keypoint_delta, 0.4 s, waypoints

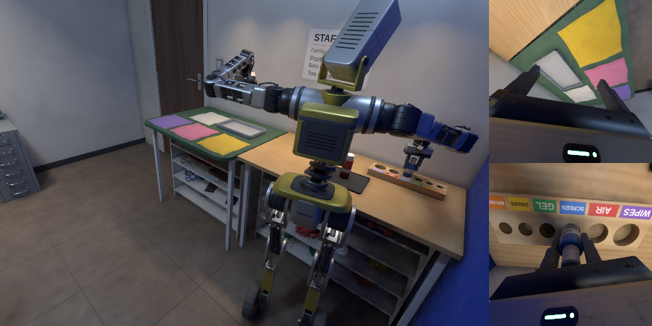R 897 560 1112, 0 100 0, -92 0 40, 40. L 13 307 1415, -2 95 31, -100 0 -8, 110. Base. Camera 1451, 3 47 88, 100 -6 0

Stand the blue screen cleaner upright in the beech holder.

R500510500496500502504500498 L500500500 B500500500
